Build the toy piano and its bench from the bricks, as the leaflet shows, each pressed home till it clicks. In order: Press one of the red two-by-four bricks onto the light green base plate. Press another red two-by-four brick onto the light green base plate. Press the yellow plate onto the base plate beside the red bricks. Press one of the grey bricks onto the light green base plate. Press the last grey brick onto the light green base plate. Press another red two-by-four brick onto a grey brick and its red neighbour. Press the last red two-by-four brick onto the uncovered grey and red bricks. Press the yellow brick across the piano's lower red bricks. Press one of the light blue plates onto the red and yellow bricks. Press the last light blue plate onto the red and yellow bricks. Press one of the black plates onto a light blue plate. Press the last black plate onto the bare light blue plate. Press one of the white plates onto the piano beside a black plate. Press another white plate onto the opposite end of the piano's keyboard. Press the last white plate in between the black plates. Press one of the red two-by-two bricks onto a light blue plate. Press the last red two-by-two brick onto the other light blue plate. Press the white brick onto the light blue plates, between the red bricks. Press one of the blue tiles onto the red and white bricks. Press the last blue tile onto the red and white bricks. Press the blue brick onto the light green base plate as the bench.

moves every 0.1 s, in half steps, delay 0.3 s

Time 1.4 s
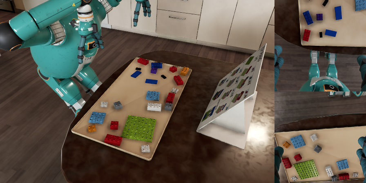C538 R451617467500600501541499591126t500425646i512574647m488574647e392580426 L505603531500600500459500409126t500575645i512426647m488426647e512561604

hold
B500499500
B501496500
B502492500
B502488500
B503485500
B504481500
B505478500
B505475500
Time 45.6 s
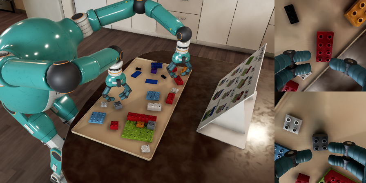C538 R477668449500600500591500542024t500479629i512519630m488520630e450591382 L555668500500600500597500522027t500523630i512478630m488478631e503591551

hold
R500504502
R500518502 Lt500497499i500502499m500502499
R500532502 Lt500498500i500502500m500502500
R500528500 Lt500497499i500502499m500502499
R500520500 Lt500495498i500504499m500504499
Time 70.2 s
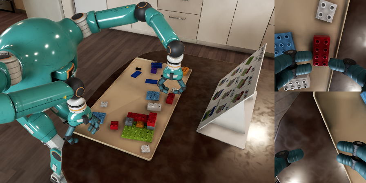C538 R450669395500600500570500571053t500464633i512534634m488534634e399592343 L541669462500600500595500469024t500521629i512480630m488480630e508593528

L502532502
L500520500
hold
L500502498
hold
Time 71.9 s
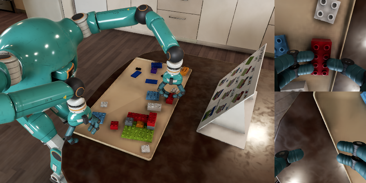C538 R450669395500600500570500571053t500464633i512534634m488534634e399592343 L541675462500600500595500469019t500519629i512483630m488483630e508596527

L453466461502498500500m500504498
L436470447502496500500
L425478440500494500500
L418482437500494500500
L418484437500496502500
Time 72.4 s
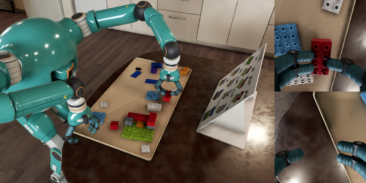C538 R450669395500600500570500571053t500464633i512534634m488534634e400591343 L533667456500600500596500470018t500518629i512483630m488483631e507589523

L420486436500496502500
L418496437500494500500
L420508436498494500500e483492439
L429512442498496500500
L440512452500496500500
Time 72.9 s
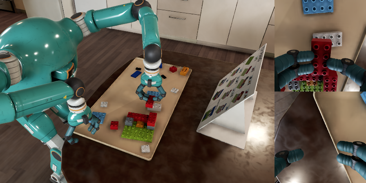C538 R450669395500600500570500571053t500465633i512534634m488534634e400591343 L511663439500600501597500475018t500519629i512483630m488483631e504586509

L456508465
L469506475
L484502486
hold
hold
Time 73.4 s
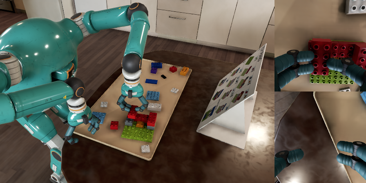C538 R450669395500600500570500571053t500465633i512534634m488534634e399592343 L494665426500600501598500479018t500519629i512483630m488483631e500586497

hold
L500506502500498502500
L500510502
L500510502500498502500
L500508500
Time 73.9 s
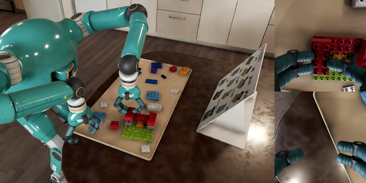C538 R450669395500600500570500571053t500465633i512534634m488534634e399592343 L493666425499600500598501479018t500519629i512483630m488483631e500586496

L500506500
L500504500
hold
hold
L500514500
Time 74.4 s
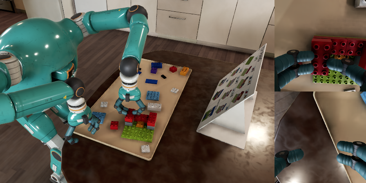C538 R450669395500600500570500571053t500464633i512534634m488534634e399592343 L493668425499600500598501480018t500518629i512483630m488483630e500587496

L500526500
L500532500
L500536502
L500532502
L500532502
hold
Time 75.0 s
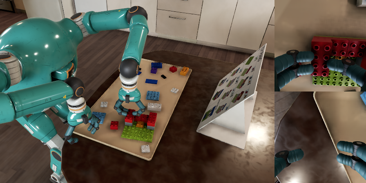C538 R450669395500600500570500571053t500465633i512534634m488534634e399592343 L493669425499600499598501480019t500519627i512483628m488483629e501588496

hold
L500516502t500497500i500502500m500502500
L500504500t500500501i500501500m500501500
L500500500t500502500i500499500m500499500
L500500500i500498500m500498500
L500498500
L500494500
L500486500t500501501i500498501m500498501
